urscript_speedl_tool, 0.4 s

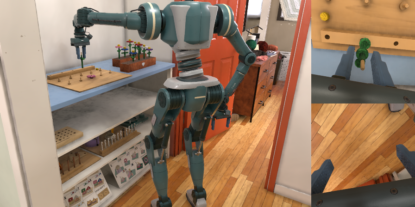R 457 781 1611, 0 100 1, -93 0 -37, 110. L -476 317 1667, -1 100 -1, -67 -1 -74, 30. Base. Camera 1283, 0 36 93, 100 -1 0

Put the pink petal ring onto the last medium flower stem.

speedl(in_tool([0.000, 0.000, 0.000, 0.00, 0.00, 0.00]), a=5) # right
rq_move(0) # right
speedl(in_tool([0.000, 0.000, -0.025, 0.00, 0.00, -0.01]), a=5) # left
rq_move(186) # left
set_base([0.000, 0.000, 0.000])
